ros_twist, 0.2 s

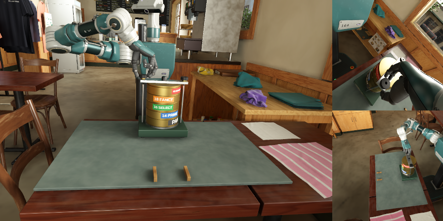R 403 -120 264, 1 -2 -100, -15 99 -2, 37, tips 14 20 124, 24 73 126, 6 72 125, -10 41 65, -21 39 59. Base. Camera 1266 -282 412, -90 28 -33, 28 96 6

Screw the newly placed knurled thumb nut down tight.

twist: {linear: {x: 0.002, y: 0.002, z: 0.003}, angular: {x: 0.04, y: 0.00, z: 1.92}}
gripper: {position: 0.037}
thumb: {thumb_x: 0.000, thumb_y: 0.000, thumb_z: 0.000}
index: {index_x: 0.000, index_y: 0.000, index_z: 0.000}
middle: {middle_x: 0.000, middle_y: 0.000, middle_z: 0.000}
ring: {ring_x: 0.000, ring_y: -0.006, ring_z: 0.004}
little: {little_x: 0.000, little_y: 0.000, little_z: 0.000}
cmd_vel: {linear: {x: 0.000, y: 0.000}, angular: {z: 0.00}}
